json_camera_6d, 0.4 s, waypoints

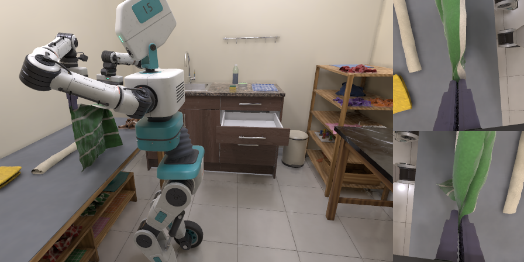R -478 -144 1312, -10 92 37, -98 -15 10, 4. L -526 -106 1003, -10 92 37, 98 15 -11, 3. Base. Camera 1351, -2 -94 -35
{"right": {"position": [-0.478, -0.144, 1.312], "rotation": [-0.152, 0.356, -0.922, -0.983, -0.151, 0.104], "gripper": 0.004}, "left": {"position": [-0.526, -0.106, 1.003], "rotation": [0.154, -0.356, 0.922, 0.983, 0.150, -0.106], "gripper": 0.003}, "base": [0.000, 0.000, 0.000]}

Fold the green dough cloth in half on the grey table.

{"right": {"position": [-0.426, -0.153, 1.313], "rotation": [-0.158, 0.362, -0.919, -0.986, -0.102, 0.130], "gripper": 0.002}, "left": {"position": [-0.475, -0.115, 1.002], "rotation": [0.153, -0.350, 0.924, 0.987, 0.102, -0.125], "gripper": 0.001}, "base": [0.000, 0.000, 0.000]}
